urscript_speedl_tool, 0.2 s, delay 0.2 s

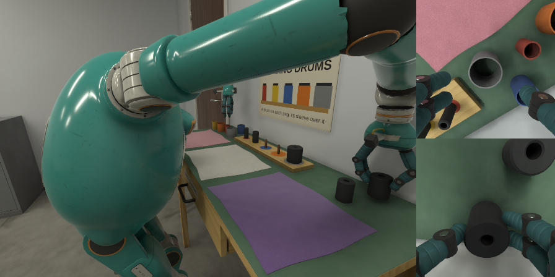R 406 246 423, 5 100 2, -47 0 88, 35, tips 0 -27 145, 12 24 146, -12 26 147. L 106 168 1043, 1 100 0, 34 0 94, 69, tips 0 44 145, 12 -43 146, -12 -42 147. Base. Camera 1160, -1 28 96, 100 5 0

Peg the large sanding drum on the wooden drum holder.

speedl(in_tool([-0.012, 0.010, -0.161, 0.00, 0.00, 0.00]), a=5) # right
rq_move(215) # right
set_thumb([0.000, 0.018, -0.010]) # right
set_index([0.000, -0.010, -0.006]) # right
set_middle([0.000, -0.011, -0.009]) # right
speedl(in_tool([0.000, 0.000, 0.000, 0.00, 0.00, 0.00]), a=5) # left
rq_move(114) # left
set_thumb([0.000, 0.000, 0.000]) # left
set_index([0.000, 0.000, 0.000]) # left
set_middle([0.000, 0.000, 0.000]) # left
set_base([0.000, 0.000, 0.00])
